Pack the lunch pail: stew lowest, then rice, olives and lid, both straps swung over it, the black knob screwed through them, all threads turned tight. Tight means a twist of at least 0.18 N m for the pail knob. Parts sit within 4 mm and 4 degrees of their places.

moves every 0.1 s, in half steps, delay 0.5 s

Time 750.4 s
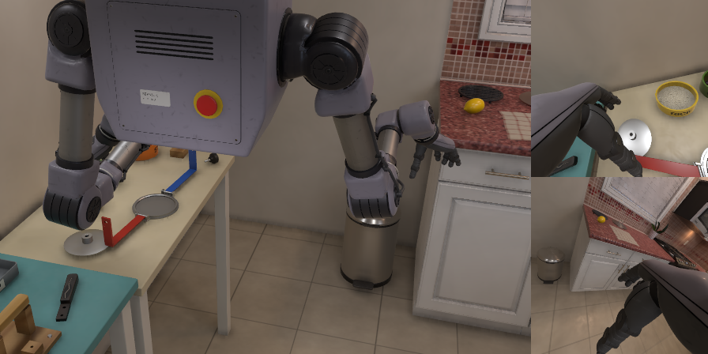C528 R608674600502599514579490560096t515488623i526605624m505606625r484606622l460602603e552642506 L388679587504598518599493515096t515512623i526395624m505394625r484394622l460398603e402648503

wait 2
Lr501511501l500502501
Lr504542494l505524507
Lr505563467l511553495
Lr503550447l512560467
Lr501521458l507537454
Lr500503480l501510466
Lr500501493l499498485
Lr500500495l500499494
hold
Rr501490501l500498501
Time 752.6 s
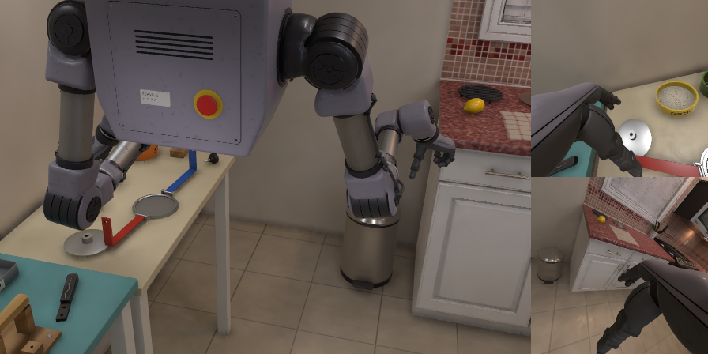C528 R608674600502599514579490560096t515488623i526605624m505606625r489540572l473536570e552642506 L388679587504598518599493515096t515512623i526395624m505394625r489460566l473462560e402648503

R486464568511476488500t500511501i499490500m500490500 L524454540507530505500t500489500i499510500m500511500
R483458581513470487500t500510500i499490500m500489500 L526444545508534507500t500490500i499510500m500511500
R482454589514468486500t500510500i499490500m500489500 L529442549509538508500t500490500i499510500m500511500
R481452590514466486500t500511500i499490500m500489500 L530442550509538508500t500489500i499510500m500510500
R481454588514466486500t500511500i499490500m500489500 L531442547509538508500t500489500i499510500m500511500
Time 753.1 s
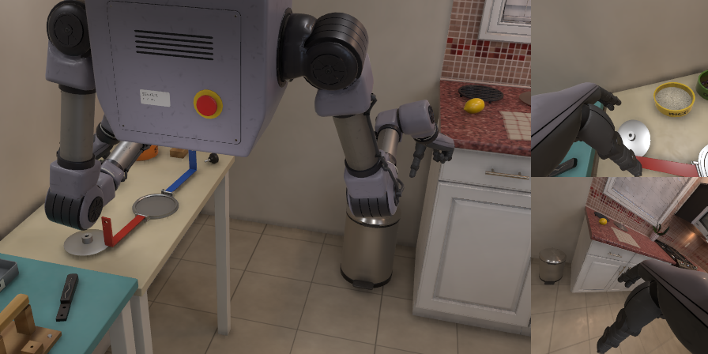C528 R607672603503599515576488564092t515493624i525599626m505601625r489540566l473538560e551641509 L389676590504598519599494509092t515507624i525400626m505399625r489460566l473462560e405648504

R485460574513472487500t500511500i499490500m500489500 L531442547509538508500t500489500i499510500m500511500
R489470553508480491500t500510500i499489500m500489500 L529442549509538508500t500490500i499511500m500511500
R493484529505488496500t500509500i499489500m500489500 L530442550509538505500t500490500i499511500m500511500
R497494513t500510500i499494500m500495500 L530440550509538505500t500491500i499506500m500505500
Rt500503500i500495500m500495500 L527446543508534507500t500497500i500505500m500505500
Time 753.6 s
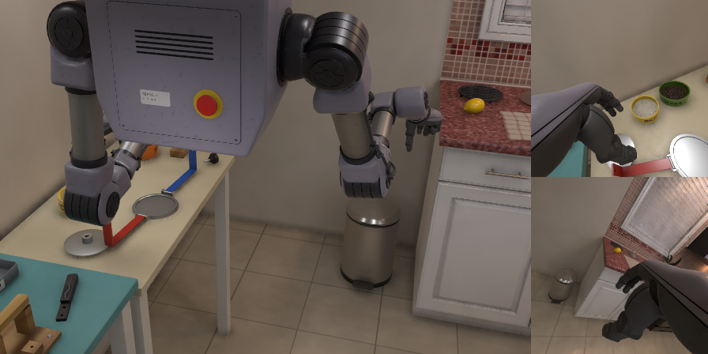C528 R602660626509596528553472580059t515509625i524583626m505584625r489540566l473538560e550635523 L397662602505597525597501476059t515490624i524417626m505416625r489460566l473462560e413649511

Rt500504500 L522456534508528507500t500497500
R500500500502500499500t500503499i500496499m500497499l500500499 L515470524505520503500t500498499i500504499m500502499r500500499l500500499
Rt500509498i500495499m500495499r500500498l500500498 L507486512503510500500t501490498i500506498m500505498r500500497l500500498
Rt500501500i500501500m500500501r500500501l500500499 L502496506t500499500i500499500m500500501r500500499l500500499
Ri500502500m500501500r500500501l500500501 L501500502t500498500i500501500m500501500
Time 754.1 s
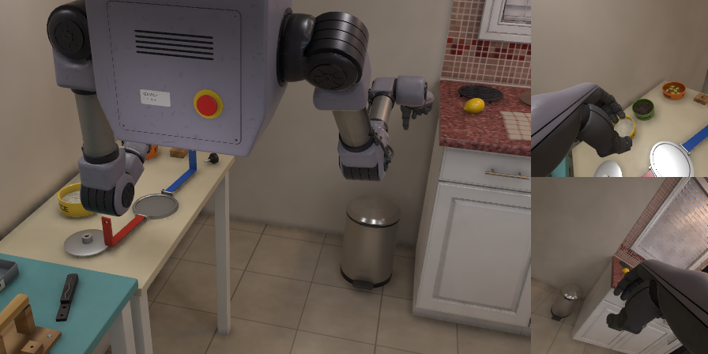C528 R600655636510593534540465584029t515524625i522569626m505569625r489540566l473538560e550632528 L405646615508595530583511445029t515475624i522431626m505431625r489460566l473462560e417649521

Rm500502500r500500501l500500501 L500500500500500500500t499503501i500497501m500498501r500500502l500500501
hold
hold
B500499502
B501496507
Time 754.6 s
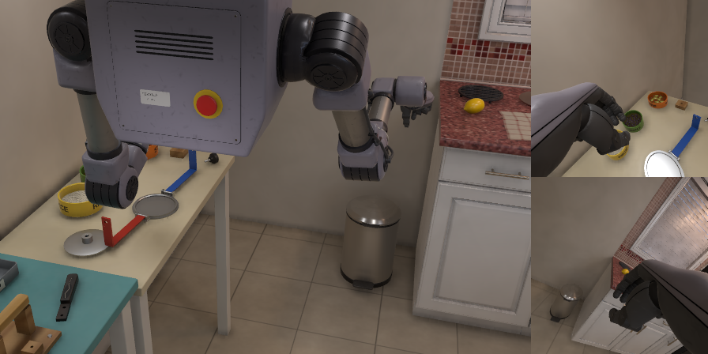C528 R600655636510593535540464584020t515530624i522565625m505565625r489540566l473538559e550632528 L408640620509594532575514435020t516470624i522436625m505435625r489460565l473462559e417648524

B503492515
B505487523
B507483531
R502500499 B508479538
B510476544
B511473550
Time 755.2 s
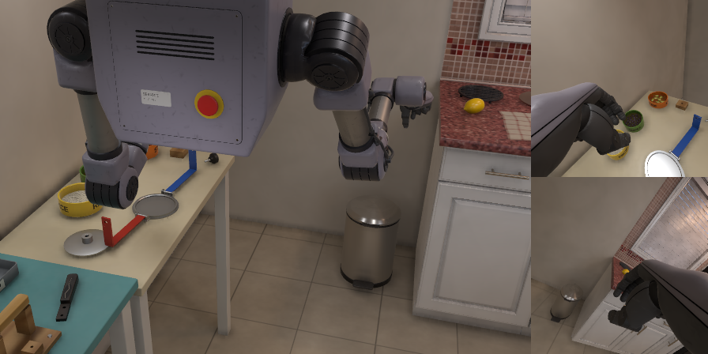C528 R599655638510593535539464585024t515527624i522566625m505566625r489540566l473538560e551632530 L407640619509594532576514436023t515472624i522434626m505434625r489460566l473462559e418648523

B513469558
B514467562
B515464568
B516462572
B518459576
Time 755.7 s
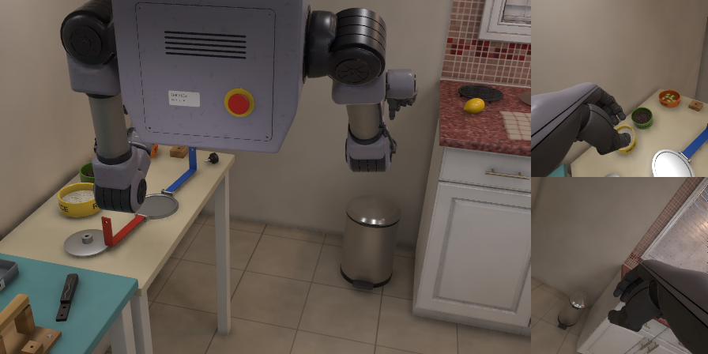C528 R589655656505593536527464589024t515527624i522566625m505566625r489540566l473538560e556633543 L401640611505594533584514447023t515472624i522434626m505434625r489460566l473462559e425648517

B519458578
B519456582
B519456584
B520455585
B520455584
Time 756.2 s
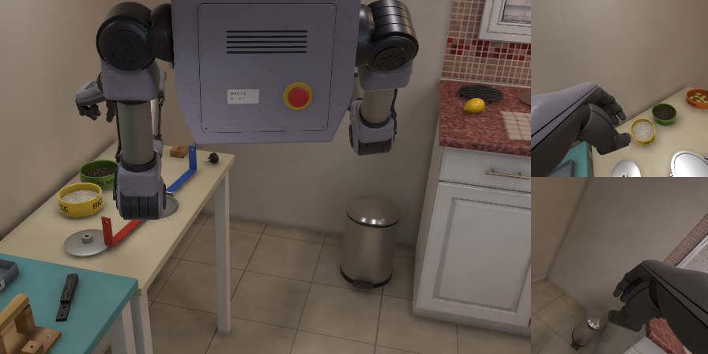C528 R564655685496593536504464593024t515527624i522566625m505566625r489540566l473538560e560632568 L393640595497594533594514469023t515472624i522434626m505434625r489460566l473462559e440648510

B521454586
B520456583
B519457582
B518458580
B518459577
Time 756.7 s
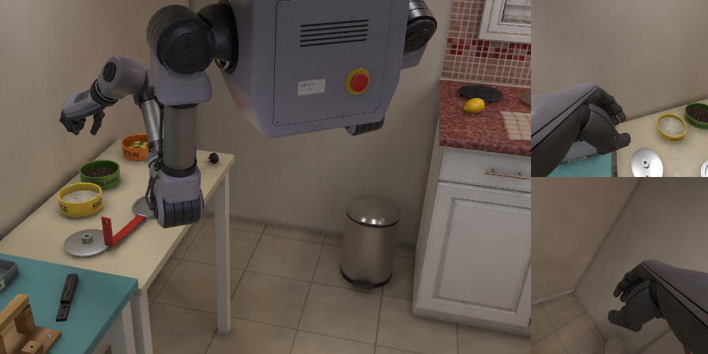C528 R524655711485593533476464590024t515527624i522566625m505566625r489540566l473538560e556632599 L389640573487594531599514499023t515472624i522434626m505434625r489460566l473462559e460648506

B517461573
B516463569
B514466563
B513470557
B512472552
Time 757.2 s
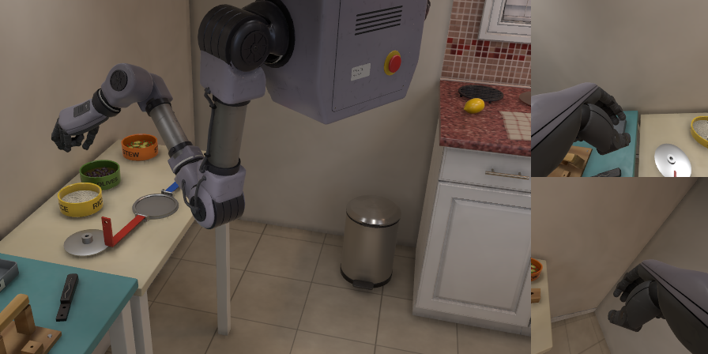C528 R480655724476593527450464579024t515527624i522566625m505566625r489540566l473538560e543632626 L391640552478594525595514529023t515472624i522434626m505434625r489460566l473462559e479648509

B510476545
B508480538
B506483532
B505487525
B503491517
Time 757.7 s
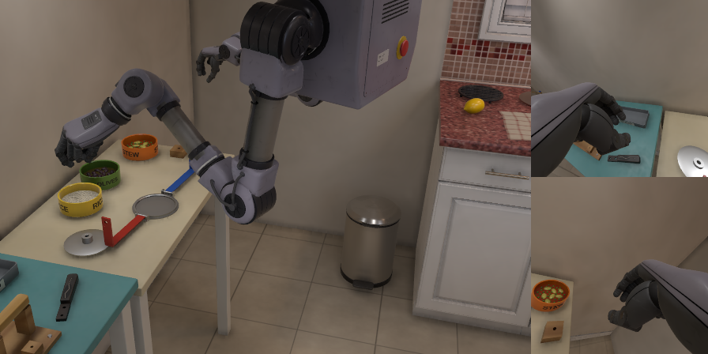C528 R442655724470593521432464564024t515527624i522566625m505566625r489540566l473538560e528632643 L398640536473594519585514551023t515472624i522434626m505434625r489460566l473462559e493648515

B502495508
hold
hold
hold
hold
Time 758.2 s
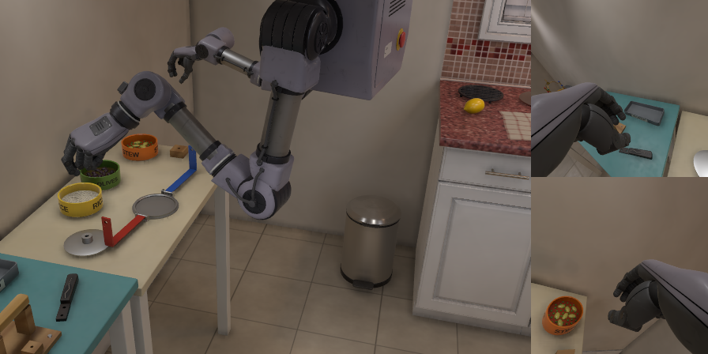C528 R424655720468593517425464556024t515527624i522566625m505566625r489540566l473538560e520632650 L402640528470594516578514561023t515472624i522434626m505434625r489460566l473462559e499648518

hold
R500502500 L500502500
R500510500e500510500 L500510500e500510500
R500524500e500524500 L500522500e500524500
R500534500e500536500 L500534500e499536502
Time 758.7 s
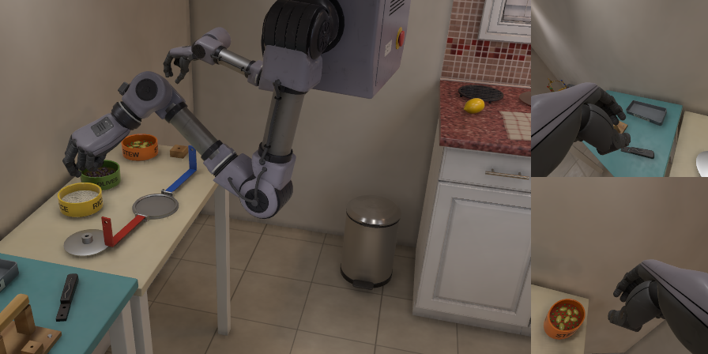C528 R422655720467593516425464555024t515527624i522566625m505566625r489540566l473538560e520633650 L403640528470594515577514562023t515472624i522434626m505434625r489460566l473462559e499648519

R500542500e500540500 L500542500e501542498
R500552500e501544498 L500552500e507544498
R500554500e501544498 L500554500e507544498
R500546500e500544500 L500546500e503542500
R500538500e500542500 L500540500e500542500
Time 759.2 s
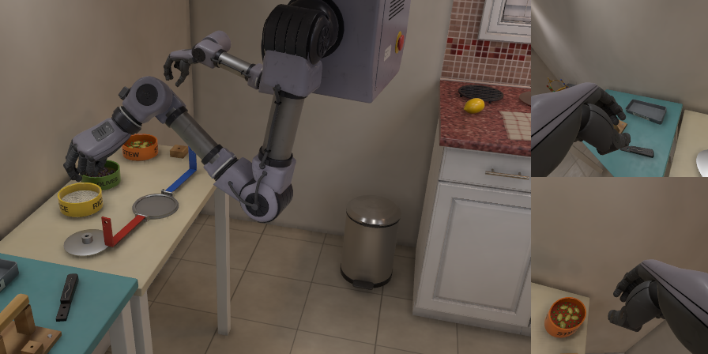C528 R422660720467593516425464555024t515527624i522566625m505566625r489540566l473538560e520637650 L403645528470594515577514562023t515472624i522434626m505434625r489460566l473462559e499653519

R500540500e500542500 L500542500e500542500
R500544500e500542500 L501542498e501542498
R500540500e500542500 L500540500e500542500
R500540500e500542500 L500540500e499542502
R500542500e500542500 L500542500e500542500
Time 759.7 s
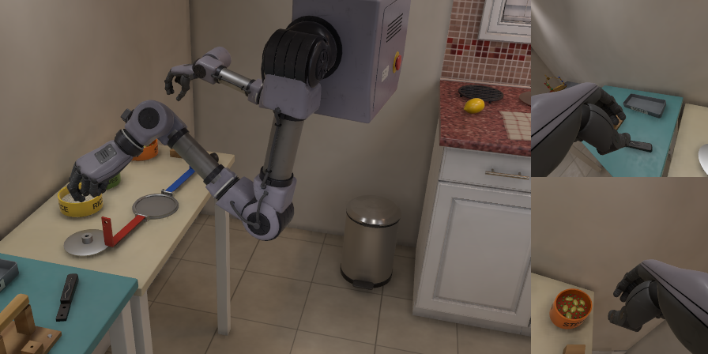C528 R422672720467593516425464555024t515527624i522566625m505566625r489540566l473538560e520648650 L403658528470594515577515562023t515472624i522434626m505434625r489460566l473462559e500664518

R500542500e500540500 L500542500e500542500
R500540500e500542500 L500540500e500542500
R500540500e500542500 L500540500e499542502
R500540500e500542500 L500540500e499542502
R500542500e500542500 L500542500e500542500
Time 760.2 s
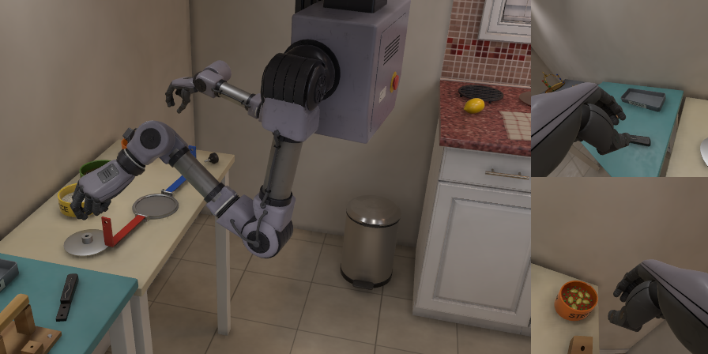C528 R422684720467593516425464555024t515527624i522566625m505566625r489540566l473538560e520660650 L403669528470594515577514562023t515472624i522434626m505434625r489460566l473462559e500676518

R500540500e500542500 L500542500e500542500
R500536500e500540500 L500536500e496540502
R500528500e499540502 L500528500e492540504
R500518500e499526502 L500518500e493528502
hold
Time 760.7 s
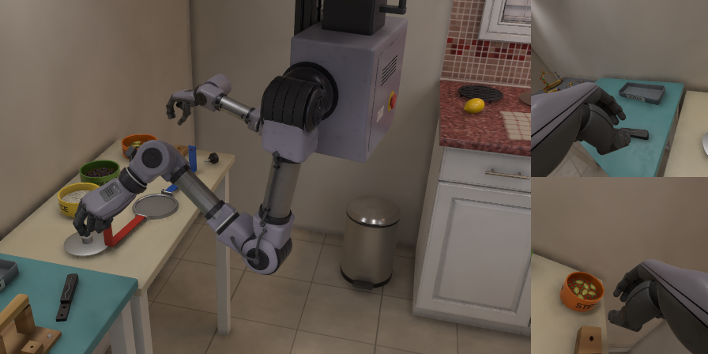C528 R422695720467593516425464555024t515527624i522566625m505566625r489540566l473538560e520671650 L403680528470594515577514562023t515472624i522434626m505434625r489460566l473462559e500687518

hold
hold
hold
hold
E496500
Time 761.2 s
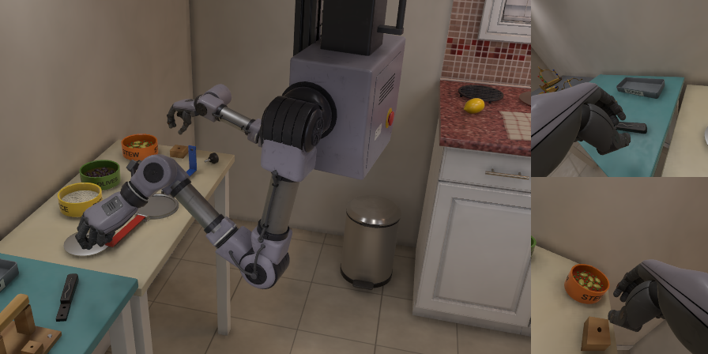C528 R422701720467593516425464555024t515527624i522566625m505566625r489540566l473538560e520679650 L403687528470594515577514562023t515472624i522434626m505434625r489460566l473462559e499695519

E480501
E451503
E417505
E385506
E363507
E353508
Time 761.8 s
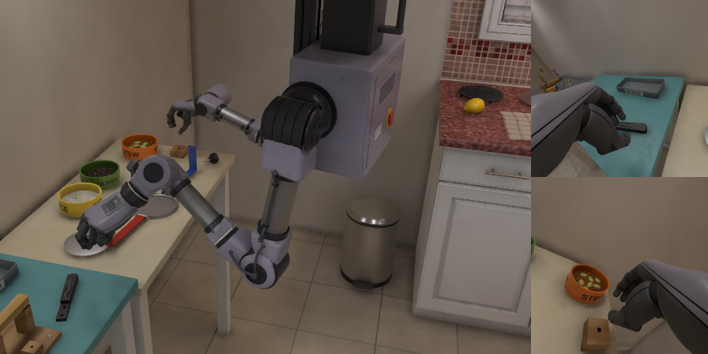C528 R422701720467593516425464555024t515527624i522566625m505566625r489540566l473538560e520679650 L403687528470594515577514562023t515472624i522434626m505434625r489460566l473462559e499695519

E355508
E370507
E397506
E431504
hold
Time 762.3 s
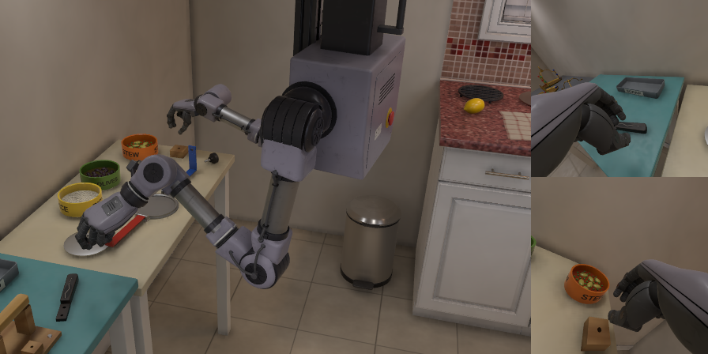C528 R422701720467593516425464555024t515527624i522566625m505566625r489540566l473538560e520679650 L403687528470594515577514562023t515472624i522434626m505434625r489460566l473462559e499695519

hold
hold
hold
hold
hold
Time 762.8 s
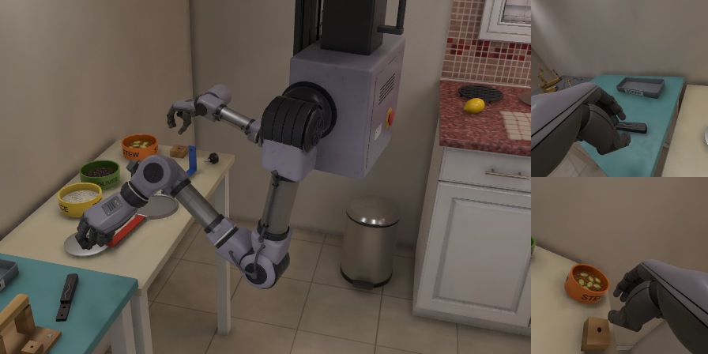C528 R422701720467593516425464555024t515527624i522566625m505566625r489540566l473538560e520679650 L403687528470594515577514562023t515472624i522434626m505434625r489460566l473462559e499695519

R497500499 L498500501500502500500
R485504496503496501500 L490498507499508503500
R468510493504490503500 L479496517498516505500
R441520488507480506500 L466494527494526507500
R422526486512474507500 L458494533494536510500
R427524486512476507500 L454494533494538510500
R445520486510482506500 L455494532495538509500
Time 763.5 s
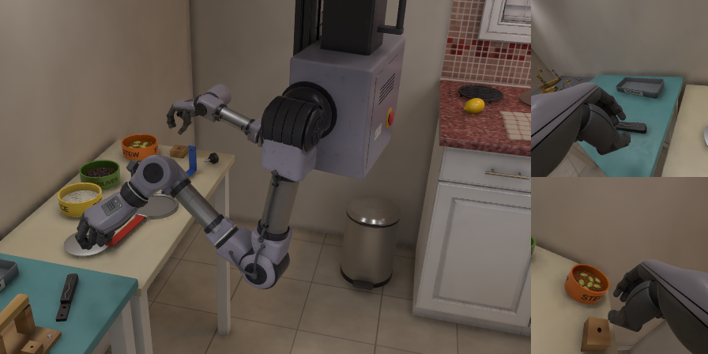C528 R421701720467593517424463554024t515527624i522566625m505566625r489540566l473538560e519678650 L402687528470594516579515560023t515472624i522434626m505434625r489460566l473462559e499695518

R471510494504490505500 L456494534496538511500
R488504497 L458494533496536511500
L466496527495530509500
L478496519496520506500
L489498510499510503500
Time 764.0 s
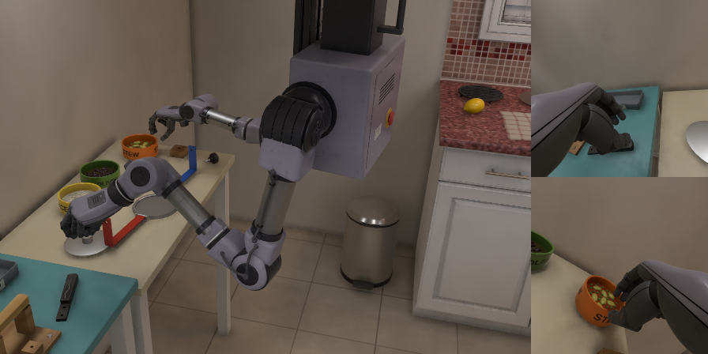C528 R404707716459589518418455535024t515527624i522566625m505566625r489540566l473538560e508671651 L391685537469593520591524533023t515472624i522434626m505434625r489460566l473462559e493694515

hold
hold
hold
R500512500
R500526500
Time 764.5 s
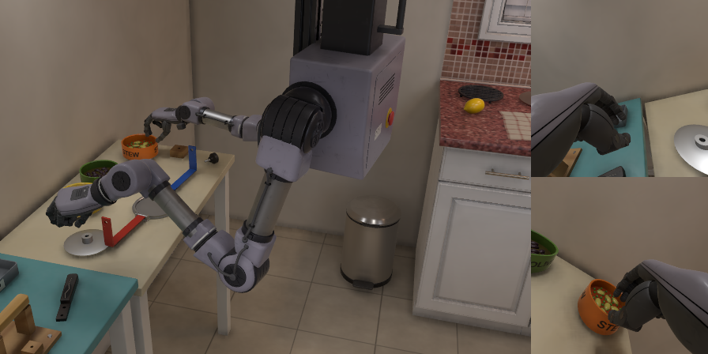C528 R403708716458589517418454534024t515527624i522566625m505566625r489540566l473538560e507669651 L384684543468592524595530510023t515472624i522434626m505434625r489460566l473462559e487692512

R500536500500498500500
R500538500t500503500i500499500m500499500
R499538503t500506500i500496500m500496500
R500530500
R500518500t500505500i500496500m500495500
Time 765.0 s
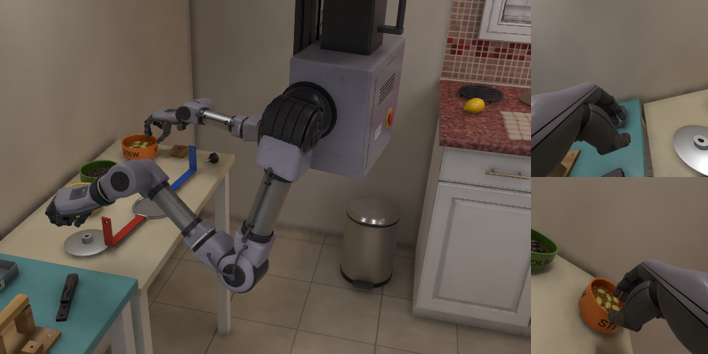C528 R403710716458589517418455534024t515527624i522566625m505566625r489540566l473538560e506669651 L384684543468592524595530510023t515472624i522434626m505434625r489460566l473462559e487692512

Rt500505500i500496500m500495500
Rt500505500i500496500m500495500
Rt500505500i500495500m500495500
Rt500500499i500495500m500495500
Ri500495500m500495500
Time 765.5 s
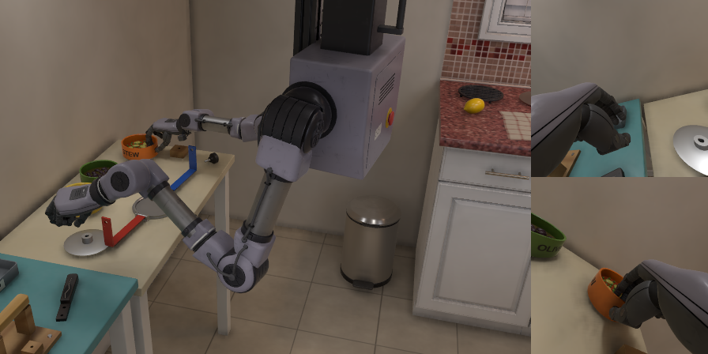C528 R403719716458589517417455533014t515533625i522562625m505562625r489540566l473538560e505667652 L384684543468592524595530510023t515472624i522434626m505434625r489460566l473462559e487692512

Ri500495500m500500499
Rt500501500i500497500m500499499
Rt502516495i499494497m500493496r500500498l500500499
Rt504530487i499486493m500485493r500500497l500500497
Rt505539478i498481490m500481489r500500497
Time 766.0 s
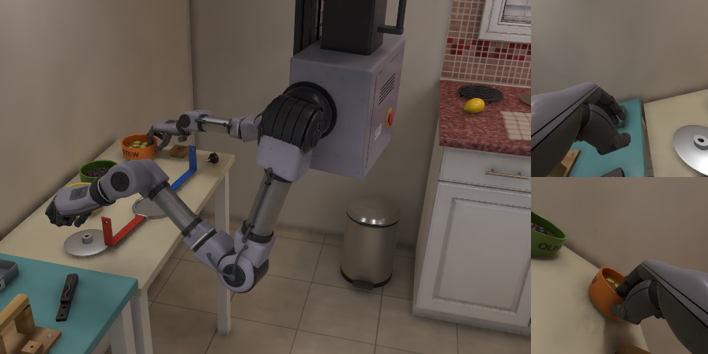C528 R403718716458589517417454533005t515536624i521556625m505555626r489540566l473538560e504667652 L384684543468592524595530510023t515472624i522434626m505434625r489460566l473462559e487692512

Rt505537479m500481489r500500497l500500497
R500492500500498500500m500480489r500500497l500500498 L499502507501504502500
R499476498500496500500i498481490r500500497l500500498 L497508521499510503500
R505454487500488500500r500500497l500500498 L492516544497518504500
R514436465500476500500 L486522569494526507500
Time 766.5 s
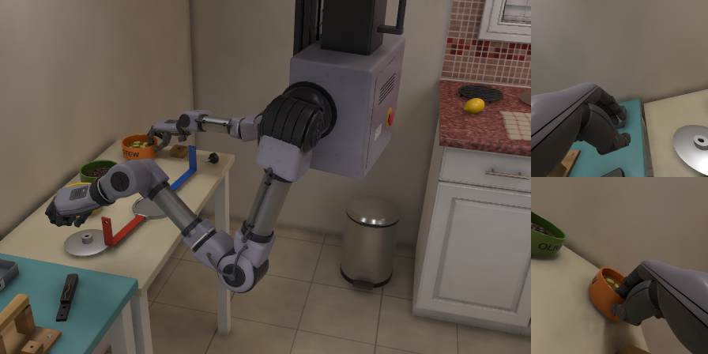C528 R403719716458589517417455533000t515539623i521554625m505554625r489540564l473538557e504667652 L384684543468592524595530510023t515472624i522434626m505434625r489460566l473462559e487692512

R524432438501468502500i498479490r500501497l500501498 L483526585494534510500
R531442417499464503500 L484530592496538511500
R534458402499460503500 L483528590496538511500
R534470398499460503500t506535481m500480488r500501499l500501498 L481530591494536510500
R535478397498460501500 L480528593494538510500
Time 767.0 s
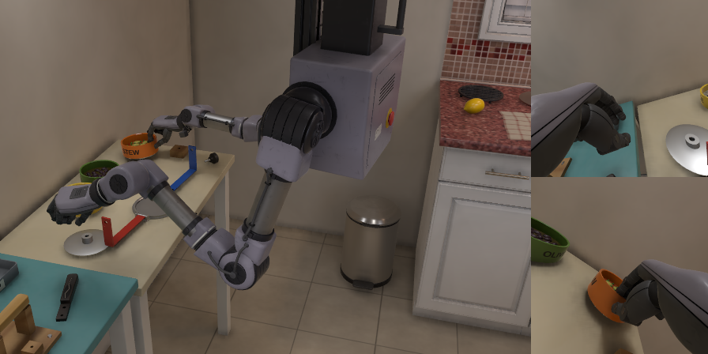C528 R404711712457590513414456525000t515540623i521554625m505554625r489540559l473538554e509671652 L382687552468591526594534498023t515472624i522434626m505434625r489460566l473462559e487692518

R537486396496460502500 L482530593496538511500
R536494394497458504500 L481530591496538511500
R536500394497458504500 L482530593494538510500
R535504395498460501500 L480528593494538510500
R533510396498460501500 L481528591496538511500
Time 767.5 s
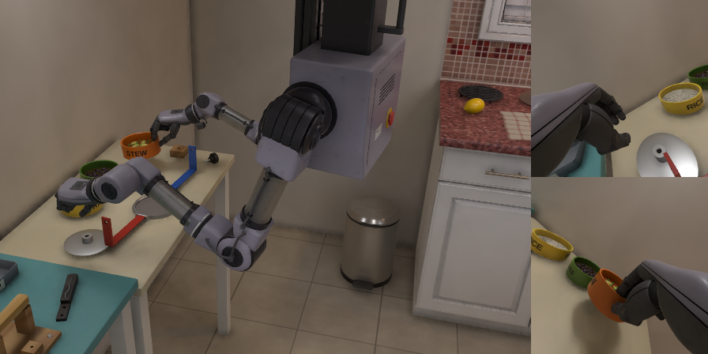C528 R413701687456590498410456495000t515540623i521554625m505554625r488542556l472539551e522682646 L377695577470590532584540464023t515472624i522434626m505434625r489460566l473462559e484690532

R532518403496462502500 L481528586496536511500
R527526417496466502500 L484526583495534509500
R520528435496472502500 L487520566496528506500
R513528456497480504500 L491512537497516504500
R509524472499486503500 L494506516499508503500
